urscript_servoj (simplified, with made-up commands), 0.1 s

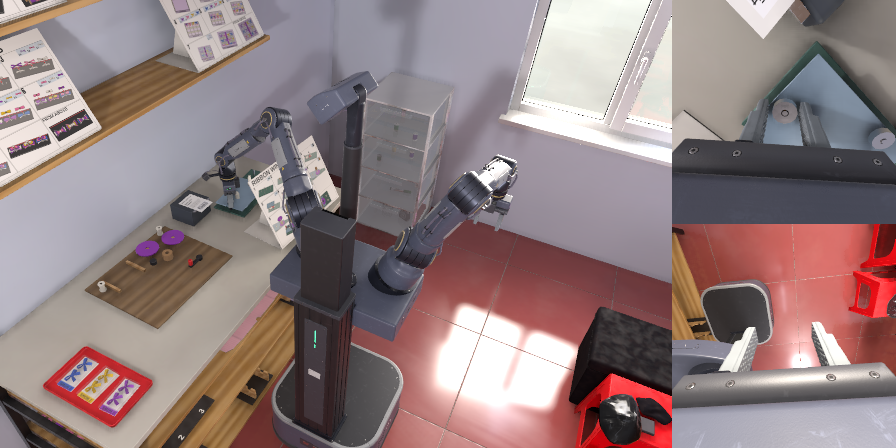R joints -16 -11 -29 112 -26 75 -6, 296 -365 306, 0 0 -100, -1 -100 0, 62. L joints 40 43 -49 85 36 47 37, 222 653 51, 0 0 -100, 75 66 0, 35. Torso joints 536. Base. Camera -1192 -511 1441, 69 33 -64, 46 -89 4
right: servoj([-0.2824, -0.2003, -0.5073, 1.9593, -0.4546, 1.3020, -0.1052])
right: rq_move(111)
left: servoj([0.6895, 0.7567, -0.8481, 1.4820, 0.6221, 0.8245, 0.6450])
left: rq_move(175)
set_torso([0.536])
set_base([0.000, 0.000, 0.0000])

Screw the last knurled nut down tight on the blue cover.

left: servoj([0.6376, 0.8011, -0.9509, 1.4820, 0.7266, 0.8640, 1.0886])
set_base([0.000, 0.000, -0.0001])
